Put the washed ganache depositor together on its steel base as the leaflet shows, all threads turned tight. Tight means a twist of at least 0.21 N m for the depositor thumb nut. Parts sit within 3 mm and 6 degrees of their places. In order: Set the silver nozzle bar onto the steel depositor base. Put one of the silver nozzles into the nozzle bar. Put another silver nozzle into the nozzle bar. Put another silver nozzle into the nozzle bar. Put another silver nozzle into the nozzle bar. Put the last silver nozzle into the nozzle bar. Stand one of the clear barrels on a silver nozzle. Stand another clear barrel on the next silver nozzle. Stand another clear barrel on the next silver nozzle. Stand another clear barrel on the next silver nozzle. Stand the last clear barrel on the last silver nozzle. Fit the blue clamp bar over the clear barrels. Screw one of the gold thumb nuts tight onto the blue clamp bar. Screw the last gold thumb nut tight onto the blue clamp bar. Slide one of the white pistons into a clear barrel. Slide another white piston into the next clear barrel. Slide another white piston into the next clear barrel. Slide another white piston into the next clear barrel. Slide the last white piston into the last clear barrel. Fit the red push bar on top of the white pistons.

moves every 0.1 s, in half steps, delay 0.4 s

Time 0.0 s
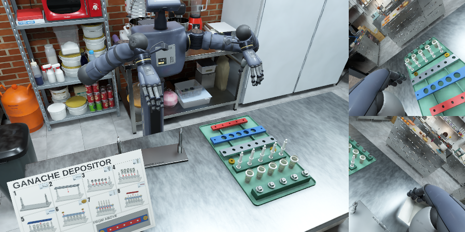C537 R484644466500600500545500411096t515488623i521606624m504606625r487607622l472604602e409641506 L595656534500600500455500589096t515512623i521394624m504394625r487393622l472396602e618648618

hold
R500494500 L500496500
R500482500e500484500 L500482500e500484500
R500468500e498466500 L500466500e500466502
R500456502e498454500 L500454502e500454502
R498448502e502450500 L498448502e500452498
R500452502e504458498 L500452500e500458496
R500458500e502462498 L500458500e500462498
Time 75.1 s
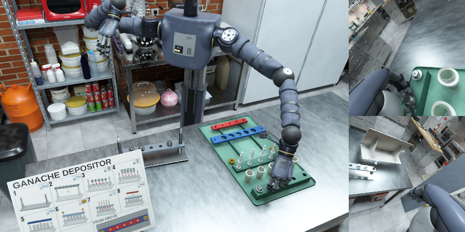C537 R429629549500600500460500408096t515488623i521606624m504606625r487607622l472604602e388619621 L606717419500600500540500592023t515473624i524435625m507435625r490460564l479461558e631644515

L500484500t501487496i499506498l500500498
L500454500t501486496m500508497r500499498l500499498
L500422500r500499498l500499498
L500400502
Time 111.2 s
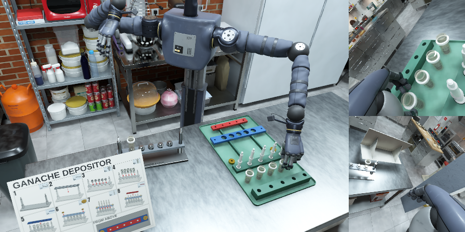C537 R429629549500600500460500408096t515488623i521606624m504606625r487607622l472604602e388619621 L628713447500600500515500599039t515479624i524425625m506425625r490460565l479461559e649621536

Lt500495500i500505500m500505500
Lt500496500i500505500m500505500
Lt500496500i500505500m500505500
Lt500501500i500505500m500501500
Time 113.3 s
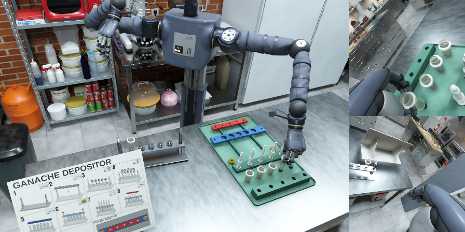C537 R429629549500600500460500408096t515488623i521606624m504606625r487607622l472604602e388619621 L628704447500600500515500599028t515476624i524433625m507432625r491459557l479460552e650618539

L408456507t501486496i499507498r500498499
L398476507500498500500m500508497
L393486509500496500500t501486497
L391486509
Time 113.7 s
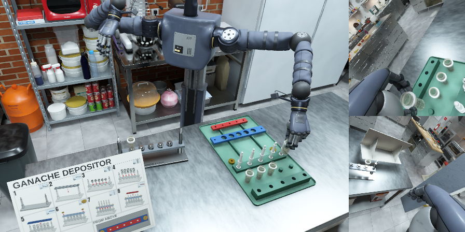C537 R429629549500600500460500408096t515488623i521606624m504606625r487607622l472604602e388619621 L623682448500600500515500599028t515476624i524433625m507432625r490458557l478459551e652612545

L391486509502498500500
L393488509
L393488509500498500500
L391486511500496500500e453546430
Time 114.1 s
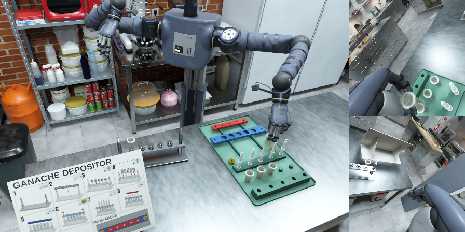C537 R429629549500600500460500408096t515488623i521606624m504606625r487607622l472604602e388619621 L601675450500600499513500599028t515475624i524433625m507432625r490457556l478458551e650616540

L391488511e442540425
L391486509500498500500
L393488511500498500500t501487497i499505499m499506498
L393488511500498500500t501489497i499504499
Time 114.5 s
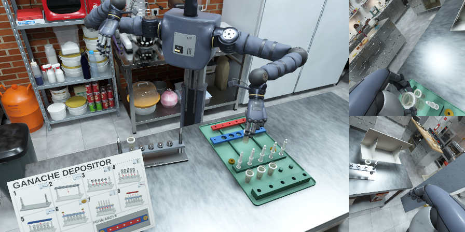C537 R429629549500600500460500408096t515488623i521606624m504606625r487607622l472604602e388619621 L577672452500600500511500599028t515476624i524433625m507433625r490457556l478458551e644626527

L393490509500498500500t501487497i499505499
L391490509500498500500t501490498i499504499m500505499
L391492511500498500500e400512447
L391494511500496500500e400508455
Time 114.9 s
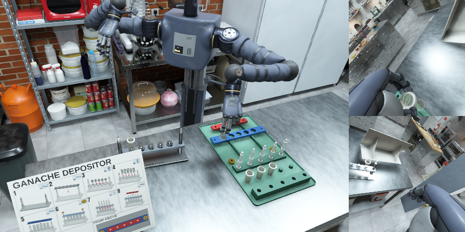C537 R429629549500600500460500408096t515488623i521606624m504606625r487607622l472604602e388620621 L553669454500600500509500600028t515476624i524433625m506432625r490457556l478458551e629635510

L393494511e396506463
L393496511500498500500e395504471
L393498509e393502479
L391498509498498500500e393496485
